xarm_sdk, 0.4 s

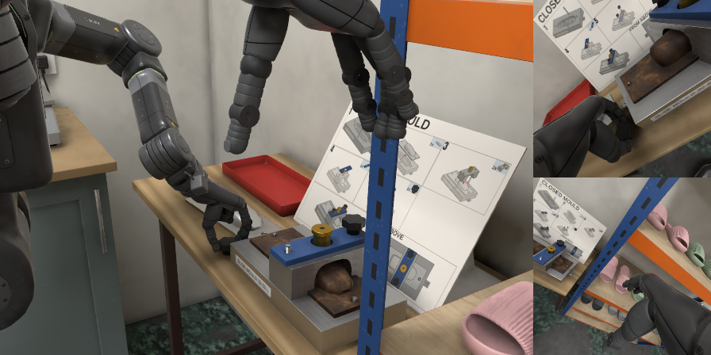R 251 -391 407, 0 0 -100, 100 0 0, 96, tips 15 -12 123, 21 106 124, 4 106 125, -13 107 122, -28 104 102. L 359 138 23, 0 0 -100, -99 -10 0, 30, tips 15 -24 124, 24 -68 125, 6 -69 125, -10 -43 56, -22 -42 50. Base. Camera 62 -744 524, 37 85 -37, 92 -40 -1
right.set_servo_cartesian([250.6, -391.1, 406.7, 179.8, 0.0, 89.9])
right.set_gripper_position(850)
right.move_thumb(14.9, -12.0, 123.1)
right.move_index(21.1, 105.6, 124.2)
right.move_middle(3.9, 106.3, 125.3)
right.move_ring(-12.5, 106.7, 121.6)
right.move_little(-28.1, 104.4, 102.2)
left.set_servo_cartesian([359.2, 137.6, 22.9, 180.0, 0.3, -84.1])
left.set_gripper_position(263)
left.move_thumb(14.9, -24.0, 124.0)
left.move_index(23.9, -68.4, 125.5)
left.move_middle(6.1, -69.0, 125.3)
left.move_ring(-10.0, -43.5, 55.5)
left.move_little(-21.7, -41.8, 50.5)
base.move(0.0, 0.0, 0.0)

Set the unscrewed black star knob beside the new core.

right.set_servo_cartesian([250.8, -390.8, 406.8, 179.8, 0.0, 89.9])
left.set_servo_cartesian([359.2, 138.0, 24.3, 179.9, 0.2, -84.1])
left.set_gripper_position(308)
left.move_thumb(14.9, -21.1, 124.1)
left.move_index(23.1, -70.8, 125.5)
left.move_middle(6.3, -72.1, 125.5)
left.move_ring(-10.3, -43.0, 55.0)
left.move_little(-21.3, -41.7, 50.5)
